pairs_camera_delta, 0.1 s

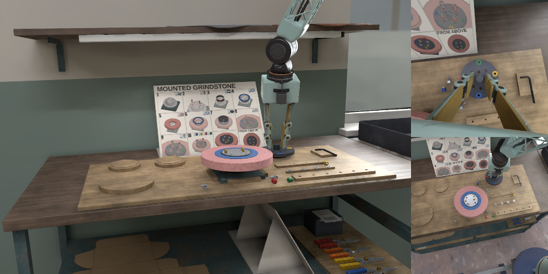R 257 17 1385, 3 89 46, 100 -1 -5, 36. Base. Camera 381, -3 -98 -21

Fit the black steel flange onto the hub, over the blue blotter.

position x=+0 y=-1 z=+0 grip=-36 | base forward=+0 left=+0 turn_left=+0.0
